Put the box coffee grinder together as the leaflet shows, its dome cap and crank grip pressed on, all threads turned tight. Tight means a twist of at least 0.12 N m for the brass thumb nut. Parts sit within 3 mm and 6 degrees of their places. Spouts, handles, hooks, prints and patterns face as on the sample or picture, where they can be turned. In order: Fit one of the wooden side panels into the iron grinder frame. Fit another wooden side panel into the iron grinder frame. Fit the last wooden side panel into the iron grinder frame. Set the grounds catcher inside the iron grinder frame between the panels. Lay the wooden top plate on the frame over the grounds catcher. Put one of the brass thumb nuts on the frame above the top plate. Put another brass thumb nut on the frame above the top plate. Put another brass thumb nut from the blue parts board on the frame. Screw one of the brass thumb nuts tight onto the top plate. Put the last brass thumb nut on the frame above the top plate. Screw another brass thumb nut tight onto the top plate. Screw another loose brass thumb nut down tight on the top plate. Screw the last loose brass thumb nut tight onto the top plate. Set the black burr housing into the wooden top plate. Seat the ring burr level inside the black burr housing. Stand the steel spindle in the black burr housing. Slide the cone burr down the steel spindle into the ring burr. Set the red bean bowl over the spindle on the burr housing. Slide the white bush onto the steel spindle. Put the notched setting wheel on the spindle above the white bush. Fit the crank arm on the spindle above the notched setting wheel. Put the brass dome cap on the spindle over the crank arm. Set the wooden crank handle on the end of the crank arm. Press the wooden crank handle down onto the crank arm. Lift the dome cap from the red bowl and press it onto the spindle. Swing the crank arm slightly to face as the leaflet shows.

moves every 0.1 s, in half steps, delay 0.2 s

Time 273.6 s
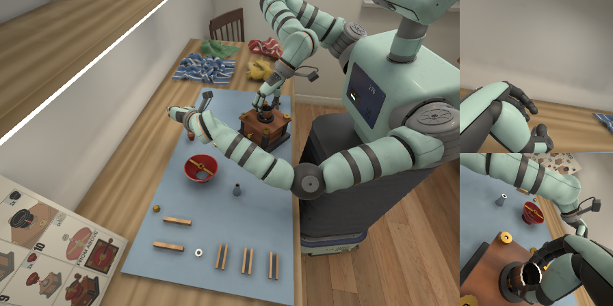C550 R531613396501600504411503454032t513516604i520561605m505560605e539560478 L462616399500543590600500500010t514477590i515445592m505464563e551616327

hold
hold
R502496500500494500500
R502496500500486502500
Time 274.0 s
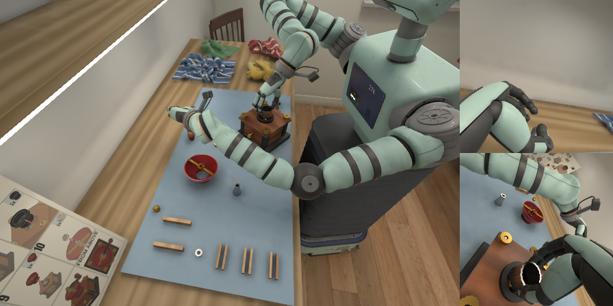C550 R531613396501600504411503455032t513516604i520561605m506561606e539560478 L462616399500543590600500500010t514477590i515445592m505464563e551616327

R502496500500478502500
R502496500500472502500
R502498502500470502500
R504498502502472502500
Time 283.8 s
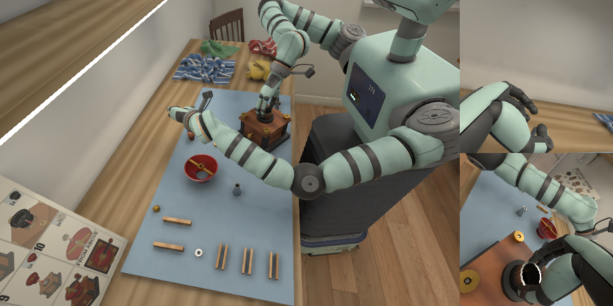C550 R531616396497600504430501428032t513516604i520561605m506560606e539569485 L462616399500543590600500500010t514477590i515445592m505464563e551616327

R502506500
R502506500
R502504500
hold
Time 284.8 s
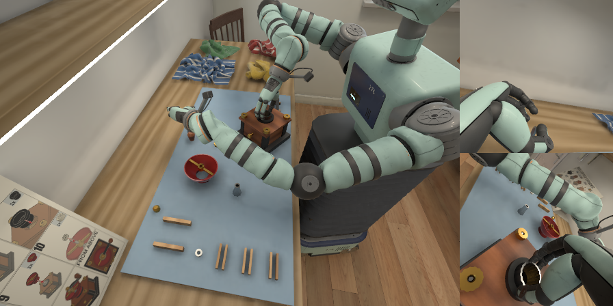C550 R531618396497600504430501428032t513516604i520560605m506560606e538570485 L462616399500543590600500500010t514477590i515445592m505464563e550616327

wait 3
Rt501512498i499494499m500494498
Rt500503500i500498500m500498500
Rt500499500i500501500m500501500
Rt500499500i500501500m500501500
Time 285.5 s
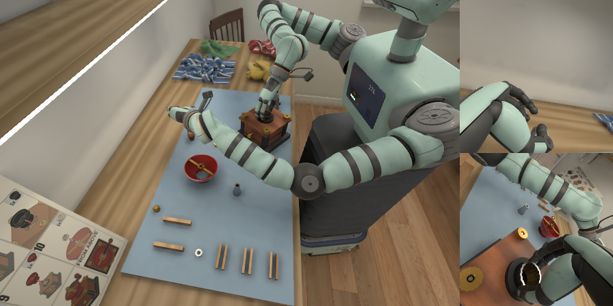C550 R531618396497600504430501428032t513516604i520561605m506560606e538570485 L462616399500543590600500500010t514477590i515445592m505464563e551616327

Rt500499500i500502500m500502500
Rt500498500i500503500m500503500
Rt500494500i500507500m500508500
Ri500507500
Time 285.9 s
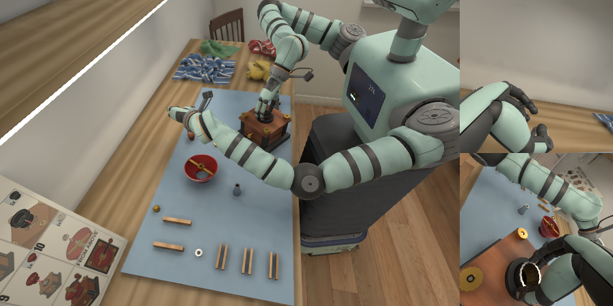C550 R531618396497600504430501428035t513514605i520562606m506562606e538570485 L462616399500543590600500500010t514477590i515445592m505464563e551616327

Rt500497500m500505499
Ri500502500
hold
R504488500m499500500
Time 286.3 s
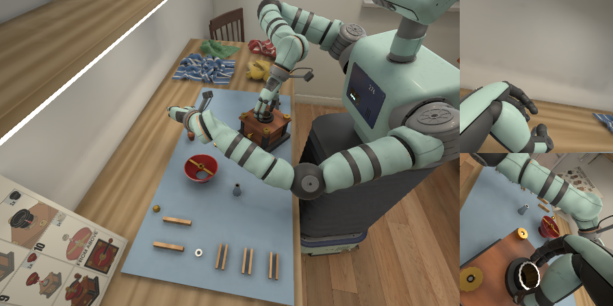C550 R531618396497600504430501428048t513509605i520570606m506570606e538570485 L462616399500543590600500500010t514477590i515445592m505463563e551616327

R504476500
R502462502
R494456512500502500500
R475466541500508500500
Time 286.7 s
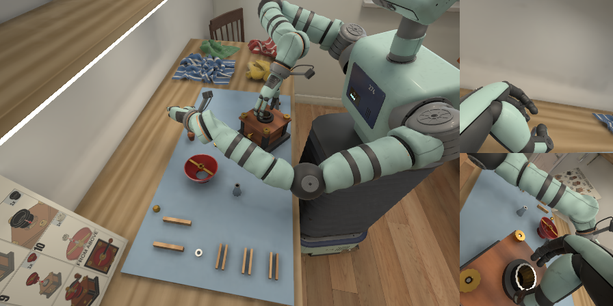C550 R531615396497600504430501428048t513509605i520570606m505570605e538569485 L462616399500543590600500500010t514477590i515445592m505463563e551616327

R458484571500514500500
R449498588498516500500
R445506592498516500500
R445510592500516500500
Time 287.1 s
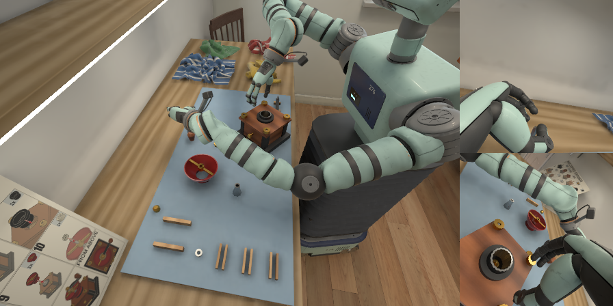C550 R524610407498600503425501433048t513509605i520570606m505570605e543566494 L462616399500543590600500500010t514477590i515445592m505464563e551616327

R447514590500516500500
R447514590500516500500
R447514590500516500500
R447514590500516500500
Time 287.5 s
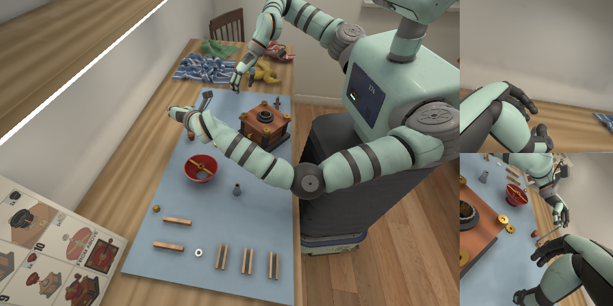C550 R511613427499600502418500443048t513509605i520570606m505570605e553570509 L462616399500543590600500500010t514477590i515445592m505463563e551616327

R447516588500516500500
R447516588500516500500
R449514588500516500500
R453512582498514500500
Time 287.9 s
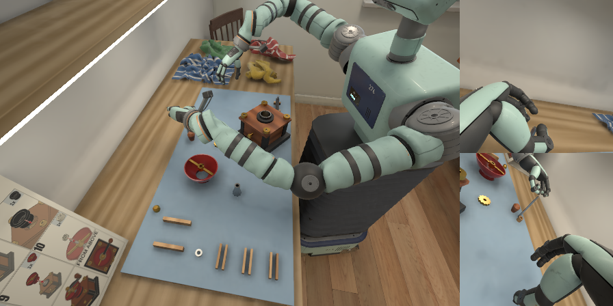C550 R499617448500600501412500453048t513509605i520570606m505570605e562573518 L462616399500543590600500500010t514477590i515445592m505463563e551616327

R456512570500512500500
R468508551500510500500
R481504533500508502500
R494498514
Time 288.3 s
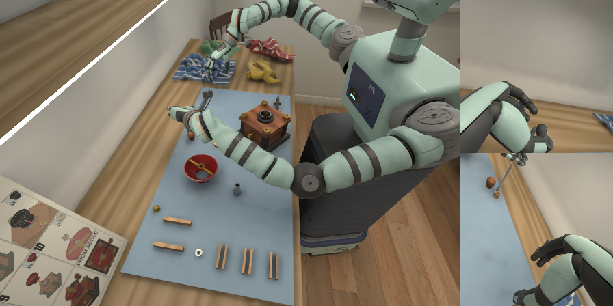C550 R489621465501600500407501462048t513509605i520570606m505570605e567575521 L462616400500543590600500500010t514477590i515445592m505463563e551616327

R500496502
hold
hold
hold
hold
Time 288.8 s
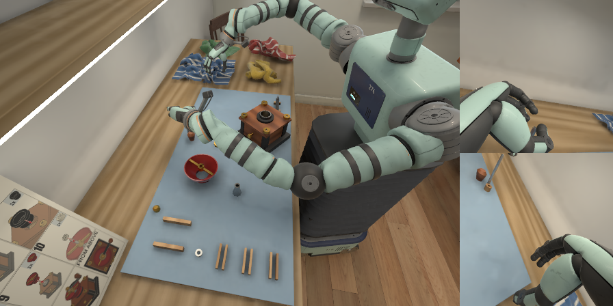C550 R487621468500600500406500465048t513509605i520570606m505570605e567575522 L462616399500543590600500500010t514477590i515445592m505464563e551616327

R504494496
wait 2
L504498498
L504508498500502500500
L506520498
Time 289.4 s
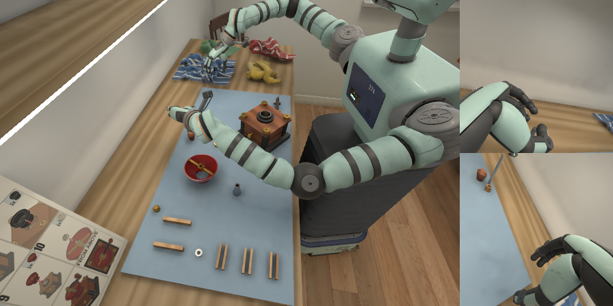C550 R487621468500600500407500464048t513509605i520570606m505570605e567575522 L462616399500543590600500500010t514477590i515445592m505463563e551616327

L506530498500502500500
L504534498t500498500i500503500
L504530498t500496500i500505500
L504520500t500496500
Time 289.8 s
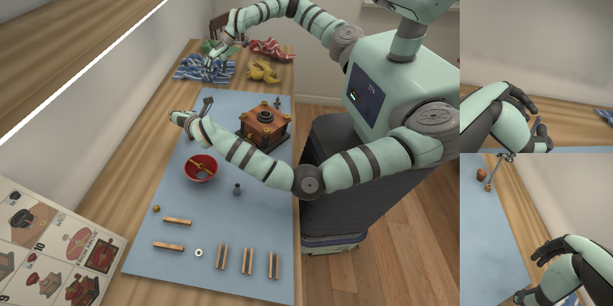C550 R487621468500600500407500465048t513509605i520570606m505570605e567575522 L463621399501543590600499499010t514477590i515445592m505464563e551618328

L504510498t500496500i500505500
Li500505500
Li500505500
Lt500498500i501505500
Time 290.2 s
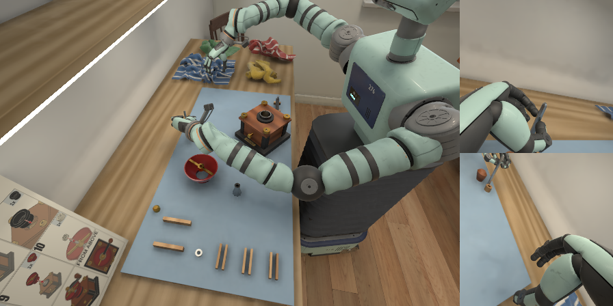C550 R487621468500600500407500464048t513509605i520570606m505570605e567575522 L463626399501543590600499499004t514473590i515450592m505464563e552621329

Lt500497500i501505499
Lt500500499i500502499
Lt501498498i501503497m500500498
Lt501497498m500500497
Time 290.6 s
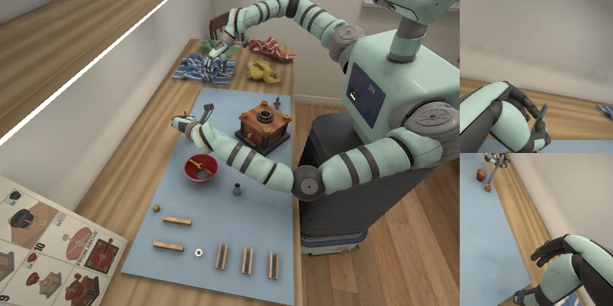C550 R487621468500600500407500465048t513509605i520570606m505570605e567575522 L463626399501543590600499499000t514471591i516454592m505464563e552621329

Lt501495498i501504498
Lt500496499m500500497
L504494500m500500497
L504478498
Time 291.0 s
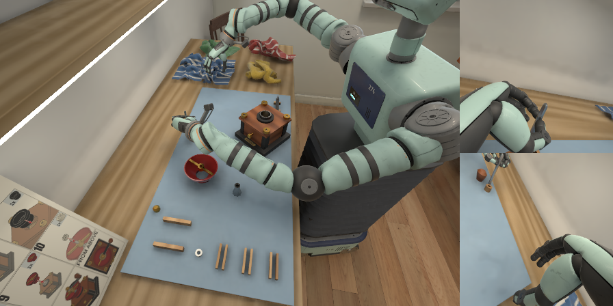C550 R487621468500600500407500465048t513509605i520570606m505570605e567575522 L463626399501543590600499499000t515471590i516455591m505463560e552621329

L506458496m500500497
L514436496498498500500
L528418497
L552414496500494498500m500499498
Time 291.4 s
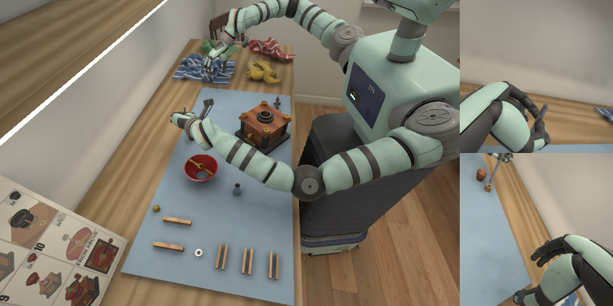C550 R487621468500600500407500465048t513509605i520570606m505570605e567575522 L463621399501543590600499499000t514471590i516455592m505463556e552619328

L574422498500490498500
L590434497500490498500
L600446497500490498500
L604456496500488496500
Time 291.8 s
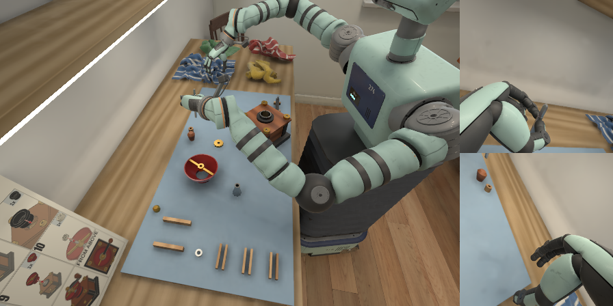C550 R487621468500600500407500464048t513509605i520570606m505570605e567575522 L473605399497544590600499504000t514471590i516455592m505463554e553614318

L606462496500488496500
L608468496500488498500
L610472496500488498500
L612478496500488496500
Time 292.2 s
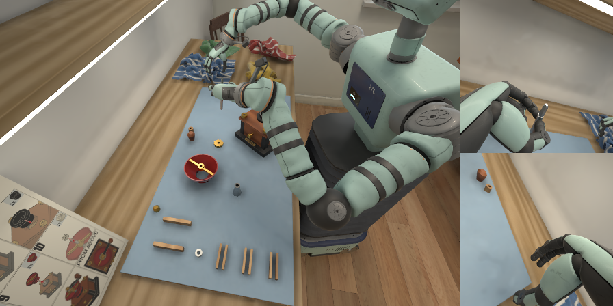C550 R487621468500600500407500465048t513509605i520570606m505570605e567575522 L497595398487544589599497516000t514471590i516455592m505462554e557613307

L610486496502488496500
L600504497502488498500
L584520499500490498500
L554528500500494498500t502496498
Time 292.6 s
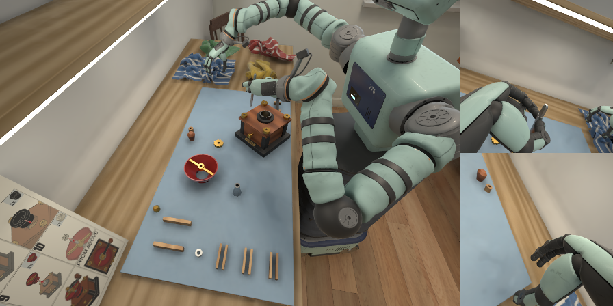C550 R487621468500600500407500464048t513509605i520570606m505570605e567575522 L521592397479543588596495526000t514471590i516455592m505462554e559610302

L526530499
L510520498
hold
hold
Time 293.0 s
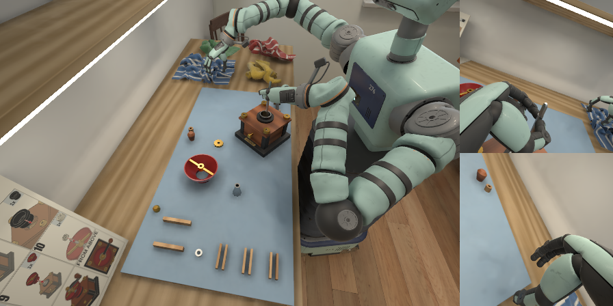C550 R487621468500600500407500465048t513509605i520570606m505570605e567575522 L530598397475543587595494530000t515471590i516455592m505462554e561613301

hold
hold
hold
L502498500
